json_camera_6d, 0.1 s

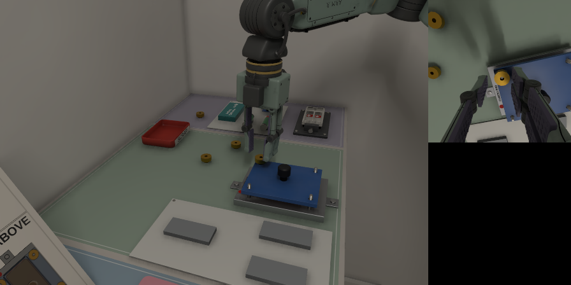R 91 7 653, 2 89 46, 83 25 -50, 35. Camera 1204, -3 -89 -46
{"arm": {"position": [0.091, 0.007, 0.653], "rotation": [0.560, -0.394, 0.729, 0.828, 0.246, -0.504], "gripper": 0.035}}

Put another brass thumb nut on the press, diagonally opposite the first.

{"arm": {"position": [0.076, -0.004, 0.658], "rotation": [0.301, -0.464, 0.833, 0.953, 0.181, -0.244], "gripper": 0.042}}
